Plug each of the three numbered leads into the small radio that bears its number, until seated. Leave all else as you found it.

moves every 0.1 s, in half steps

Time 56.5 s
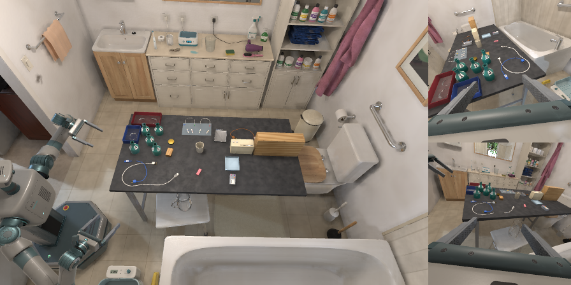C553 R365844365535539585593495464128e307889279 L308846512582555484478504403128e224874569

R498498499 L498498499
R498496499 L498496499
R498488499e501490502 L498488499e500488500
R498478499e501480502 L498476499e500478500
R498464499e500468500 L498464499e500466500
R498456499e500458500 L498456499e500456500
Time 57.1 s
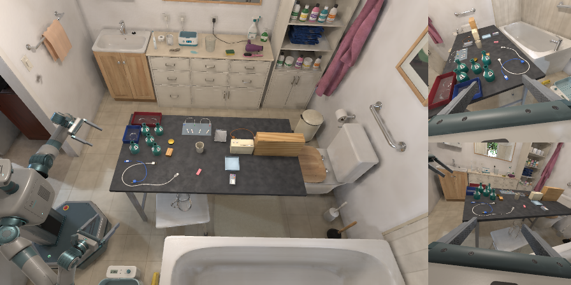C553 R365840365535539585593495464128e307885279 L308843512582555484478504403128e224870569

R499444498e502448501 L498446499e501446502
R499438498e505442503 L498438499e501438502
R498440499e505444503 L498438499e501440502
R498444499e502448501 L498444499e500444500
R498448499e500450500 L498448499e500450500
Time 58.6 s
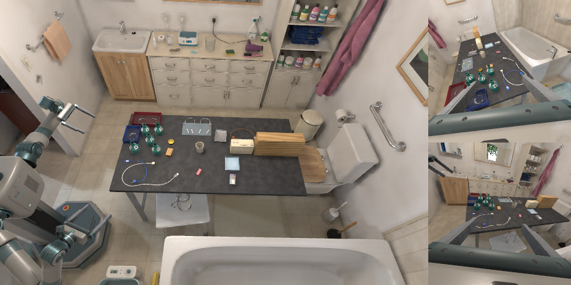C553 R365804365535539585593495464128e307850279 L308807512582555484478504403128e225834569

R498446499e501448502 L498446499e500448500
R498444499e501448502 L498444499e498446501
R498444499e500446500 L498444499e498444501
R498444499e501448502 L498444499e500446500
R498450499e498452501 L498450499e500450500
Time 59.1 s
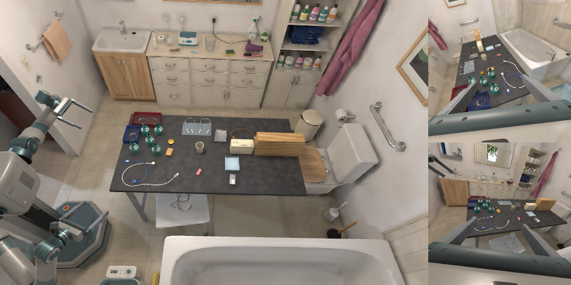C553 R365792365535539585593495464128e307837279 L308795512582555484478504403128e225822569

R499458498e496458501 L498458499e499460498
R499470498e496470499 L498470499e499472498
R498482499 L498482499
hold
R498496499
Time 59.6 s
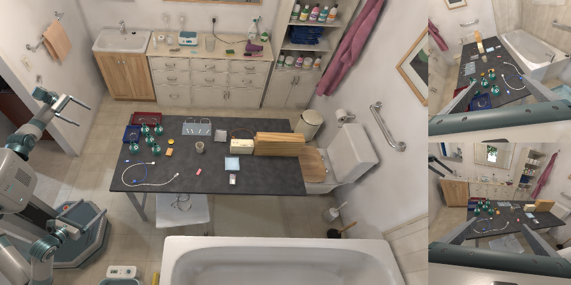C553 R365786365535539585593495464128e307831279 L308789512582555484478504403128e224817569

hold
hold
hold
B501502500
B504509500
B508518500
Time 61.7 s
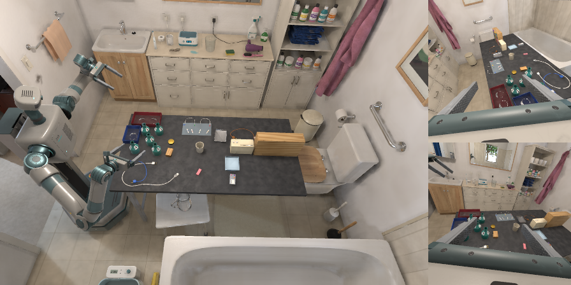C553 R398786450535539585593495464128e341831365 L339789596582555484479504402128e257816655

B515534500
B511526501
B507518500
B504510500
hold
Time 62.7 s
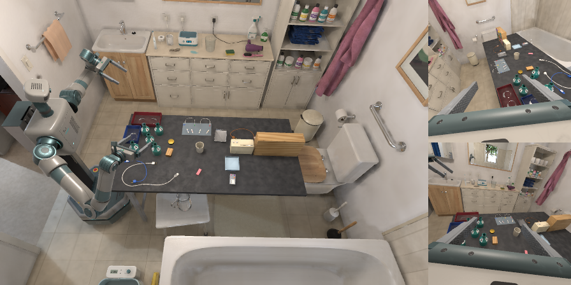C553 R404786466535539585593495464128e346831378 L345789611582555484479504402128e261816668

hold
hold
hold
Le508504500
Le518508499
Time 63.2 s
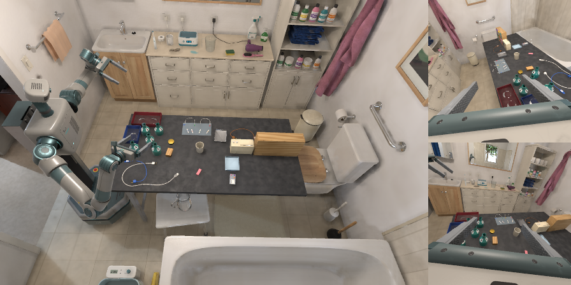C553 R403786466535539585593495464128e346831378 L345789611582555484479504402128e262817668

Le524508497
Le526508497
Le526508497
Le528510496
Le530512496
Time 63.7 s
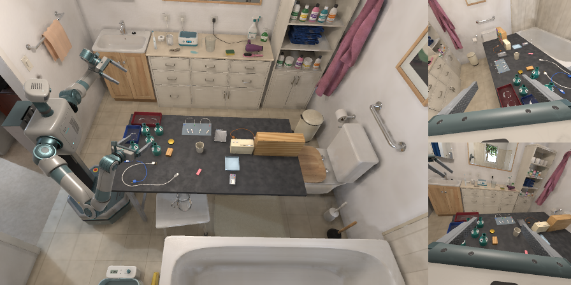C553 R404786466535539585593495464128e346831378 L345789611582555484479504402128e267819667

Le532512495
Le534512495
R499502498500500500460 L499500496500502500460e531510493
R503510497500502500460 L506502490500504500460e522508496
R510524497498504501460 L513504480500510500460
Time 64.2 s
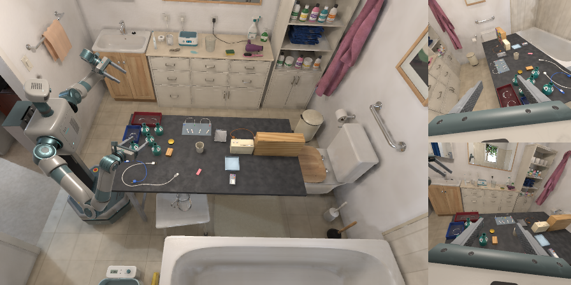C553 R404787466535539585593495464088e346831378 L345789611582555483478504403088e274822666

R519544495497506503460 L526508466500516500460
R529564492493508504470 L537514448501524502465
R541588491491512505500 L550520432501532502500
R547604489491514505500 L557522420501538502500
R549614488491514507500 L557524414500542500500
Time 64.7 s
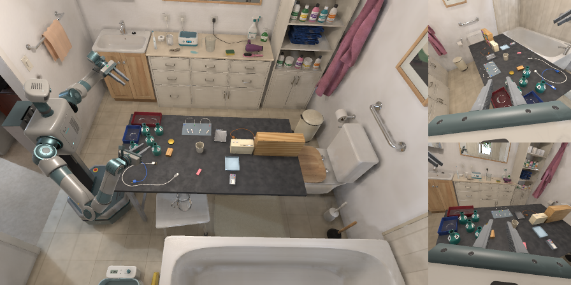C553 R410800465539544581591496459038e342838378 L353792601577557471462504408039e275819667

R548616487491514507500 L552526413500544500500
R544610486491514507500e480546512 L543526415500542500500
R540606487491514507500 L534524420498540501500e518460503
R536606488491512507500 L528524424498538501500e545490496
R536608488491512507500 L526526422498540501500
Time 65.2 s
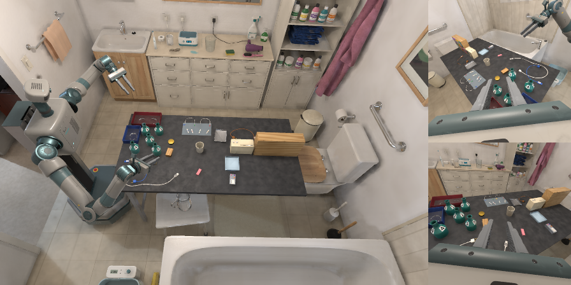C553 R422828462545552573586498449038e337848379 L365799581561558446432503426039e278810668

R538614487491512507500 L525528418500542500500
R540620487491514507500 L519530414500544500500
R537624485491514507500 L511532414502544499500
R534624486493514506500 L505532415502544499500
R532622487493514506500 L500534417502544501500
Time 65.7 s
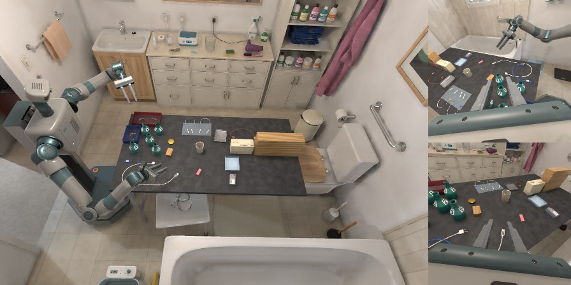C553 R431856459548559565581499441038e332857382 L369807562540559430412503453039e302822659

R532622489493512506500 L496534420502544501500
R531614493493510506500 L493536423502546501500
R529604498495508504500e495534535 L490536428502544501500
R522586504497506503500e497532534 L487538431502544501500
R517568508 L483538432502544499500
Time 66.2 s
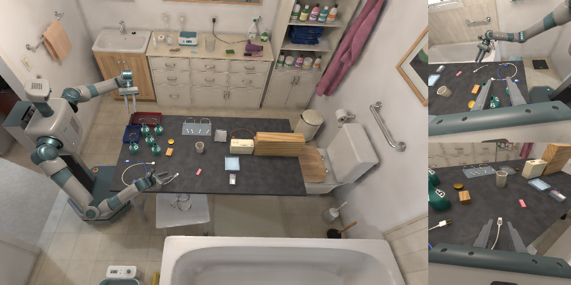C553 R438881458550563559576500435038e329865388 L368815545512561422401502486039e320831646

R512544507498504501500 L482538435502544499500
R506528507 L480538437502544501500
R503514503 L479540439502544501500
L475540441502544499500
L476542444502544499500
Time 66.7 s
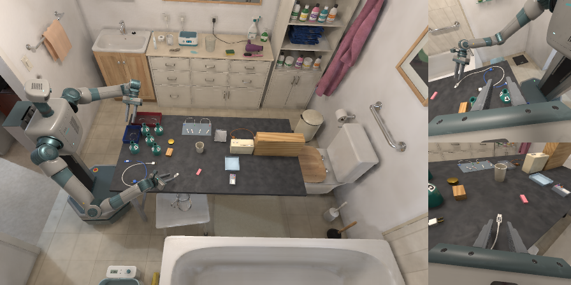C553 R440888459550564558575500434038e329867390 L365824532487562423402501518039e333838632

L475542447502544499500
L475544449504544499500
L476544451504544499500
L478544452504544499500
L478544452502544499500e540498441
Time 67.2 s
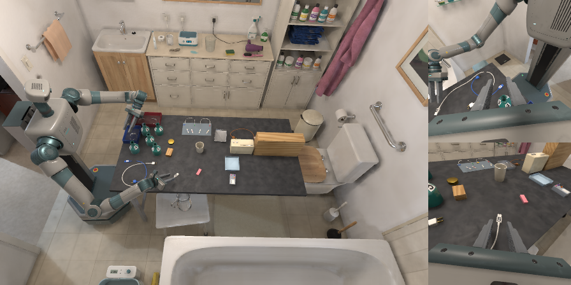C553 R440888459551564558575500434038e329867390 L359835519459564435416501554039e343843616

L479544454501544498500e539478454
L481546455501544498500e540470456
L484548457501542498500e542470449
L486548456501542498500e543468444
L488548458503542497500e546458441
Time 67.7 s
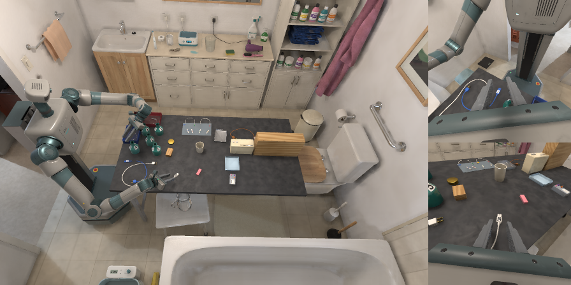C553 R440888459551564558575500434038e329867390 L356845510441564451437501577039e352838604

L490548457503544497500e546452435
L492550457501544498500e546448427
L496550455501544498500e544448419
L499554459501540496500e539454416
L500556463501536496500e529468419
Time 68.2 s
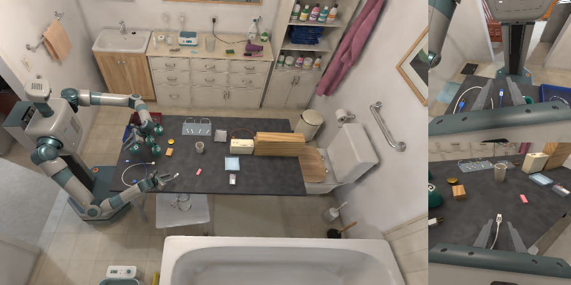C553 R440888459551564558575500434038e329867390 L354858499428566478470500595039e362827588

L501562473501528496500e519480434
L500566484501522498500e510496447
L501572496e503512466
L499574502499506498500e493530483
L498568509
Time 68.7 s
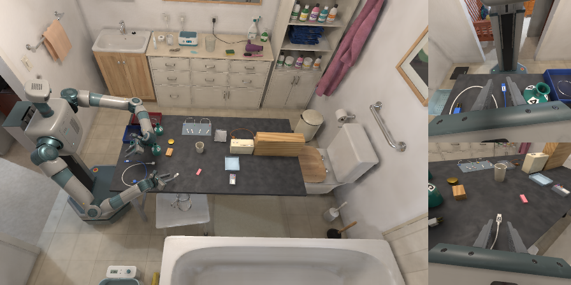C553 R440888459551564558575500434038e329867390 L355873495426566490486500599039e364827577

L497558511
L498544509
L498530507
L497516503
L497506503
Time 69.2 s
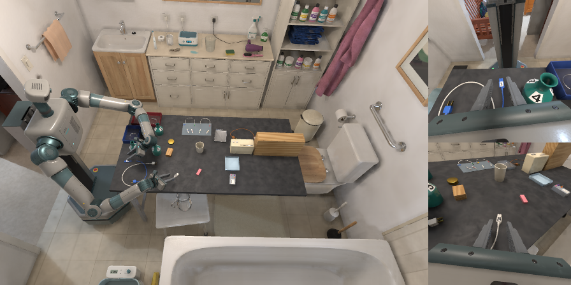C553 R440888459551564558575500434038e329867390 L355883496426567490486500599039e363832577

hold
hold
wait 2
R497494503 L497496503
hold
hold
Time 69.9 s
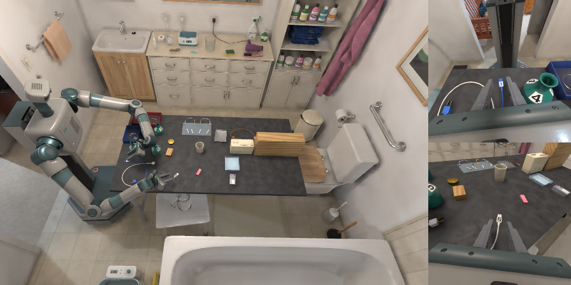C553 R440888459551564558575500434038e329867390 L354883496426567490486500599039e363832578

R497496503
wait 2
R502502506 L496504501
R506508513 L494514502
R514514521 L490528501500502500500
R520520528 L486540502
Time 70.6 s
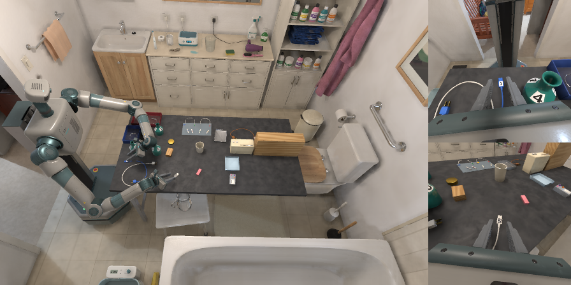C553 R442890462551564558575500434038e330867392 L354887496426567490486500599039e362834578

R523524529 L484544500
R518526528 L484542500
R515522523 L484534500
R511518516 L486526502
R505510511 L488516501
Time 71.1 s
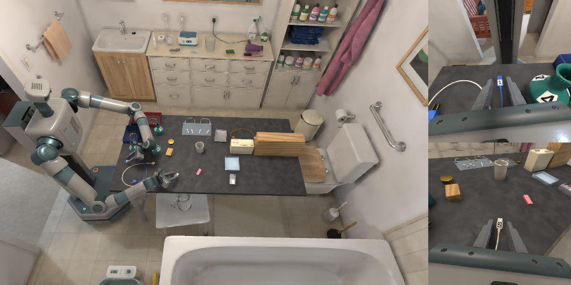C553 R446895466550564558575500434038e333868398 L350895496426567490487500599039e360839577

R502506506 L492508500
R501502504 L494504502
hold
hold
hold
R498498501498500501462 L498498501500500500461
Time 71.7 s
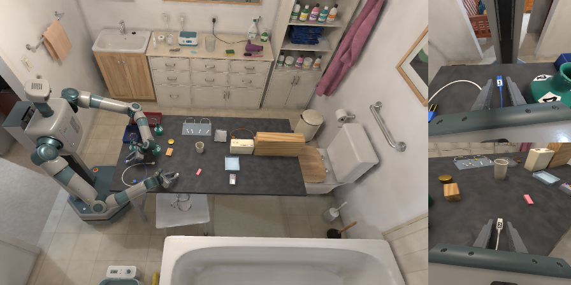C553 R446896467551564558575500434038e334869399 L350896496426567490487500599039e360840577

hold
hold
R496498501
hold
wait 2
L498494501
